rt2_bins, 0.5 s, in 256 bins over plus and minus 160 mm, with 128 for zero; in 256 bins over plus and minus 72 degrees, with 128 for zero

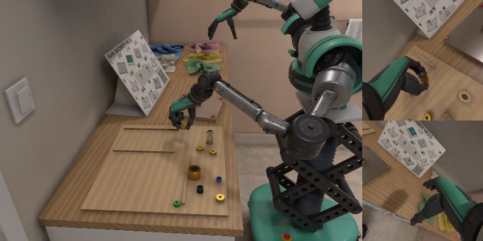R 400 -328 239, 0 0 -100, 100 0 0, 96, tips 15 -12 123, 21 106 124, 4 106 125, -13 107 122, -28 104 102. L 546 220 61, 0 -1 -100, -93 36 -1, 18, tips 15 -30 124, 23 -63 125, 6 -62 125, -10 -41 57, -22 -41 52. Base. Camera 446 1185 625, 10 -87 -49, -100 -10 -3

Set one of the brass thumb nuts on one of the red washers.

0 128 128 128 128 128 128 0 128 128 128 128 128 128 128 128 128 128 128 128 128 128 128 142 84 162 128 129 160 248 129 126 128 128 129 128 127 129 128 127 126 127 128 127 127 128 128 128
